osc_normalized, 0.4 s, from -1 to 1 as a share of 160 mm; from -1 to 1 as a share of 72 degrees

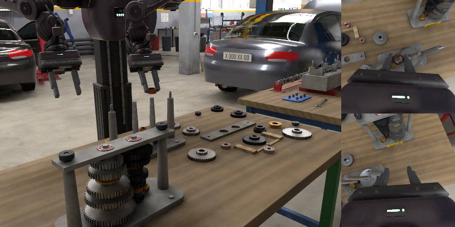R 456 -352 244, 57 0 -82, 0 -100 0, 50. L 435 -70 217, 56 -7 -83, -13 -99 -1, 30. Base. Camera 1357 -560 439, -82 50 -29, 52 85 -1

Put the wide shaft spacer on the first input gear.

[0.000, 0.000, 0.000, 0.000, 0.000, 0.000, 0.09, 0.002, -0.006, -0.147, 0.000, 0.000, 0.000, 1.00, 0.000, 0.000, 0.000]
